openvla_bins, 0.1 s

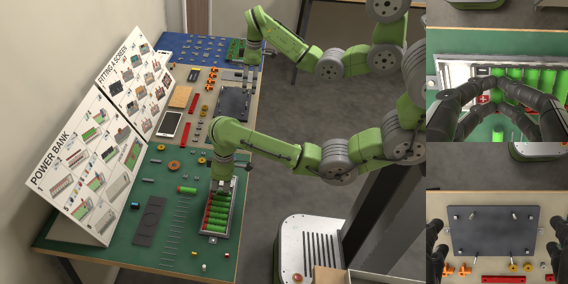R 150 -249 1357, -1 72 69, -15 68 -71, 126, tips 18 -74 147, 18 74 147, -18 74 147, -18 -74 147. L 27 152 1086, -2 72 69, -17 68 -71, 0, tips 18 6 146, 18 -6 146, -18 -7 146, -18 9 146. Base. Camera 899, 1 -72 -69

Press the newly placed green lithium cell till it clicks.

128 128 128 128 128 128 255 128 128 128 128 128 128 128 128 128 128 128 128 128 128 128 128 128 128 1 128 128 128 128 128 128 128 128 128 128 128 128 128 128 128
